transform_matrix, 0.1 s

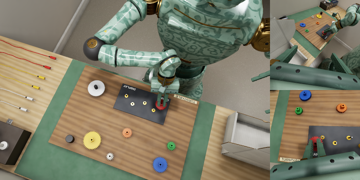R 461 -44 871, 50 15 -86, 30 -95 0, 13. L 364 271 1053, 42 -65 -63, -82 -57 4, 110. Base. Camera 764 -58 1739, -34 -12 -93, -37 93 1
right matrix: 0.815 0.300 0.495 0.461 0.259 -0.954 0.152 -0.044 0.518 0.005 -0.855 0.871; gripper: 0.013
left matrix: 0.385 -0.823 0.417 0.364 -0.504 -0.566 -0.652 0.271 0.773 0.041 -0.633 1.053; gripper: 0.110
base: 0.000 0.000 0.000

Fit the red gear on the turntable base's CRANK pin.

right matrix: 0.811 0.300 0.502 0.462 0.257 -0.954 0.154 -0.038 0.525 0.004 -0.851 0.869; gripper: 0.000
left matrix: 0.385 -0.823 0.417 0.364 -0.504 -0.566 -0.653 0.272 0.773 0.041 -0.633 1.053
